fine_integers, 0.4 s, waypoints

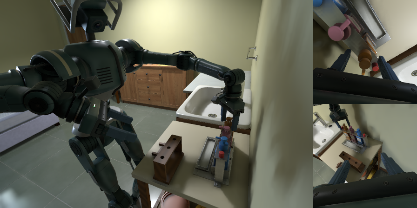R 379 -252 308, 61 54 -57, 67 -75 0, 80. L 601 141 142, 0 0 -100, -62 78 0, 70. Base. Camera 635 -543 546, -45 79 -42, 88 46 -8
37877,-25236,30812,-23631,-9002,-12299,8024,60113,14120,14202,-10371,29649,-8,7017,0,0,0

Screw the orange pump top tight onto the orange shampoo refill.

37890,-25210,30843,-23630,-9003,-12300,8024,60115,14133,15268,-17371,26161,-5,7017,0,2,-1
